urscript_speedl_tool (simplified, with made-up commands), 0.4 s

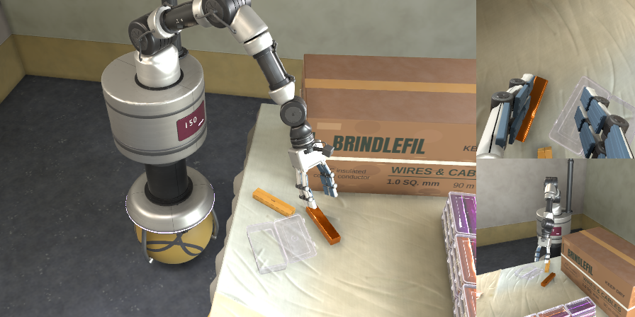R 222 1064 995, 31 86 -40, -84 5 -54, 62. Camera 1247, -1 68 73, 100 1 0

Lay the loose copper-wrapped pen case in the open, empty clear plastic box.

speedl(in_tool([-0.020, -0.072, 0.154, -0.25, -0.16, 0.26]), a=5)
rq_move(123)
